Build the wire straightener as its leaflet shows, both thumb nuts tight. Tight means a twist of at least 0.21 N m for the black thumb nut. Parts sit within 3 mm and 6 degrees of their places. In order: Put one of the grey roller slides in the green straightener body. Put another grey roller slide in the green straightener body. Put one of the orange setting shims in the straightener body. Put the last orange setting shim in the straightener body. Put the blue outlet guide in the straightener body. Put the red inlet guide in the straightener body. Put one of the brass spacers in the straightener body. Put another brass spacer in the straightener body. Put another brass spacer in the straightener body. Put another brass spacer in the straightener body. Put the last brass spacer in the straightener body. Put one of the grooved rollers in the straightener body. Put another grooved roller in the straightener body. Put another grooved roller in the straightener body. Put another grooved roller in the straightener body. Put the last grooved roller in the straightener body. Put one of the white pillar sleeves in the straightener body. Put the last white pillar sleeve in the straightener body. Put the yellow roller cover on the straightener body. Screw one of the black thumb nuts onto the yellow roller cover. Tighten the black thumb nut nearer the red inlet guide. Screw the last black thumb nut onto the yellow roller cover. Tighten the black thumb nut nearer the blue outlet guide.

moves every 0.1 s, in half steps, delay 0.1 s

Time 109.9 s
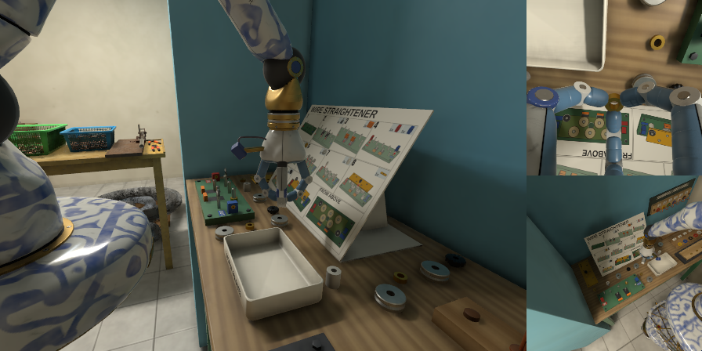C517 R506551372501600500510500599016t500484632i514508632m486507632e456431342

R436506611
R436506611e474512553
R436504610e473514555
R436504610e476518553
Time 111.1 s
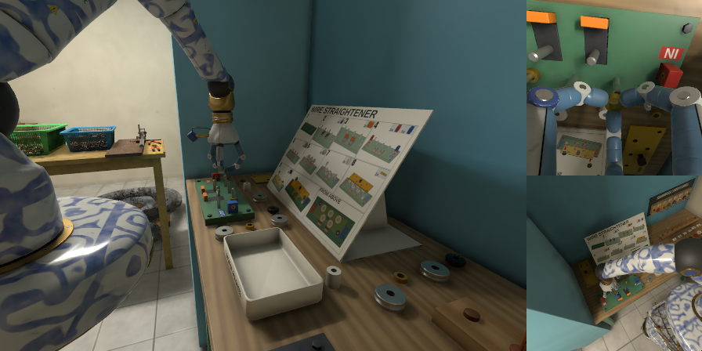C517 R470555433501600500511500599016t500484632i514508632m486507632e442445372

hold
Ri497497498
R500498500
hold
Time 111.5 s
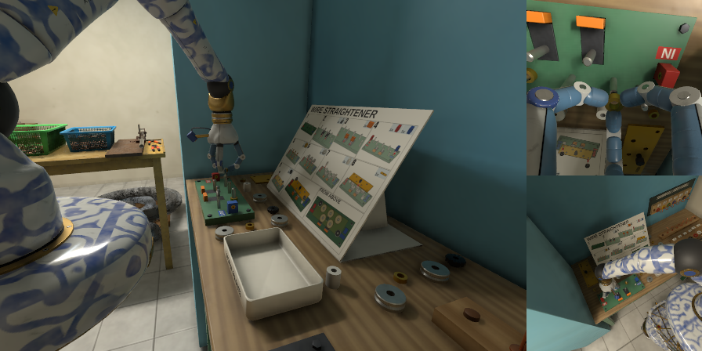C517 R470555433500600501510499599016t500484632i514507632m486507632e442444372

hold
hold
R502498500
hold
hold
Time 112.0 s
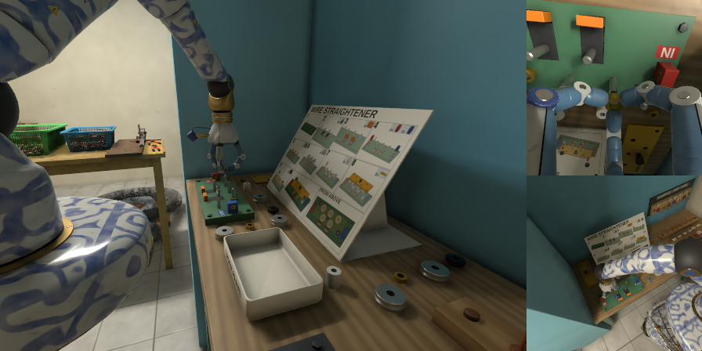C517 R470554433500600501510499599016t500484632i514507632m486507632e442444372

hold
R498512498
R498522498
R500518498
R500512498
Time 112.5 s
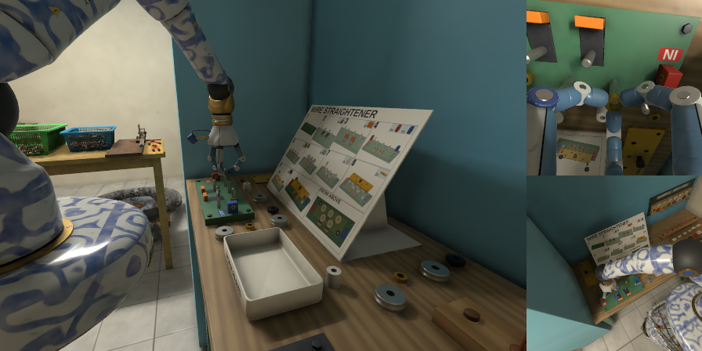C517 R470557433500600501510499599016t500484632i514507632m486507632e443446373

R500508500
R500506500
R500504500
hold
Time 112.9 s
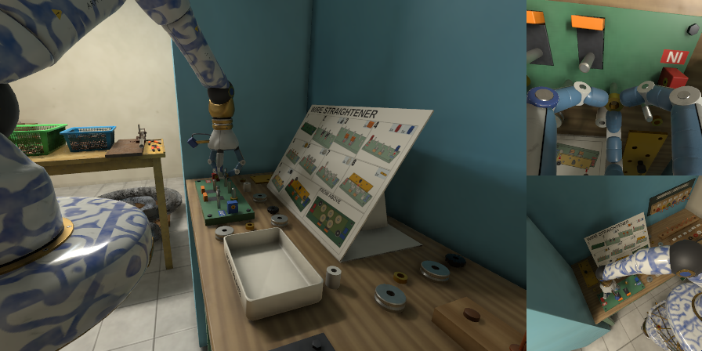C517 R470559433500600501510499599016t500484632i514507632m486507632e443446374

hold
hold
R500510500
R500522500
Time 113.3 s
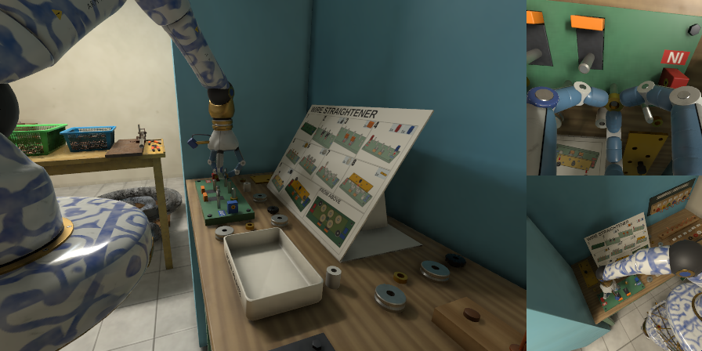C517 R470560433501600501510499599016t500484632i514507632m486507632e443447374

R500528500
R500526500
R500520500
R500514500t500502499i497498499m503498499
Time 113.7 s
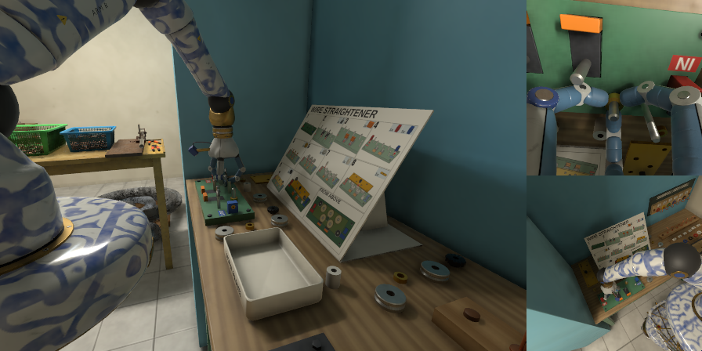C517 R470566433500600501510499599016t500484632i514507632m486507632e444450376

Rt500501500i499499500m501499500
Rt500499500i501500500m499500500
R500500498t500499500m499501500
Rt500498499i502501499m499501499
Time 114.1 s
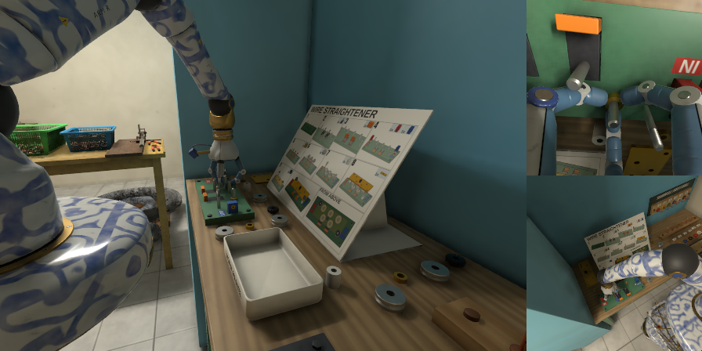C517 R470567433500600501510499599019t500483632i515508632m485508633e444450377

Rt500497499i502501499m498502499
R500498500498500500500t500497500i502502500
Rm498502500
Ri501502501m498501501
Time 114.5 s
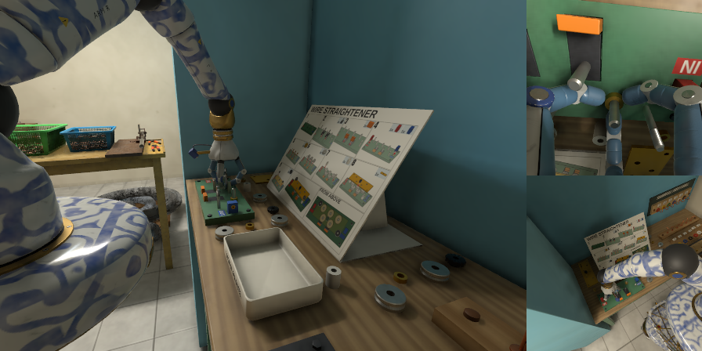C517 R470567433501600500510500599024t500480632i517509632m483509632e444450377

R500500500t500499501i501501501
Rm499501501
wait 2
R500474500500492500500
R501448504500484500500t500498500i502501500m498501500
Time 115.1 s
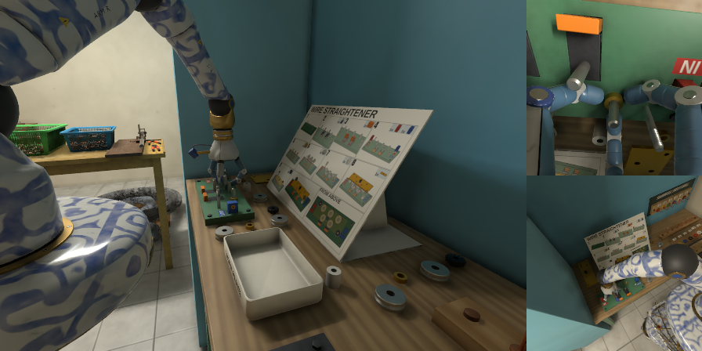C517 R470565433501600500508500600026t500479633i518510633m482511633e444449376

R506430515502474498500
R513426532503466496500
R527444563503458496500
R537470589503452496500
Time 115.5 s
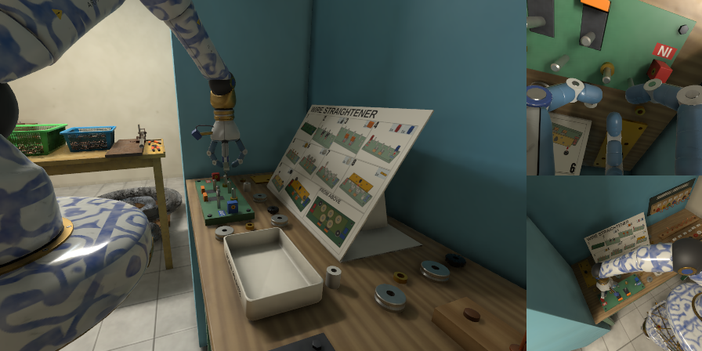C517 R473550441502600502483498598030t500477633i520511633m480512633e445448374

R540500593503454494500
R536524582503460494500
R522540552503470496500
R510546524502482498500
